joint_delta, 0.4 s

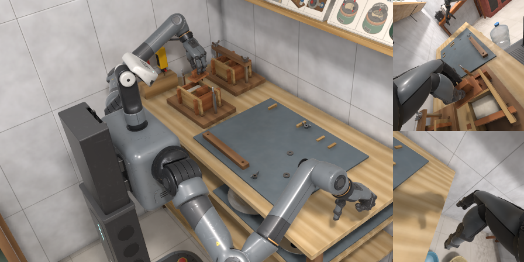R joints -9 57 30 119 55 -86 18, 465 -522 120, 0 0 -100, 98 -20 0, 90, tips 16 -8 123, 28 97 126, 6 101 125, -13 41 67. L joints 37 76 -5 87 114 -102 -61, 529 409 203, 6 1 -100, -13 99 1, 12, tips 17 -33 124, 25 -62 125, 6 -62 125, -14 -42 56. Torso joints 542. Base. Camera -337 -1099 1163, 38 70 -60, 83 -55 -12

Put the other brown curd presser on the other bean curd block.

R500500500500499500500501t500500500i500505499m500500500r500500500 L465498501458497469393488t502481493i499510497m500511496r500500500 B500500500
